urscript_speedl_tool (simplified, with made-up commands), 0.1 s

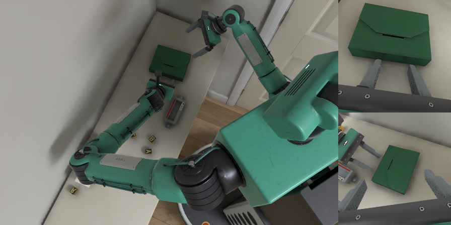R 93 1257 701, -70 70 -15, -20 0 98, 110. L -15 1392 594, 24 67 71, 94 1 -33, 50. Base. Camera 1419, 0 95 30, 100 0 0

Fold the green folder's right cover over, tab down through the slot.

right: speedl(in_tool([0.000, 0.003, 0.003, -0.02, 0.03, 0.00]), a=5)
right: rq_move(0)
left: speedl(in_tool([0.020, 0.000, 0.052, 0.00, 0.00, 0.00]), a=5)
left: rq_move(138)
set_base([0.000, 0.000, 0.00])
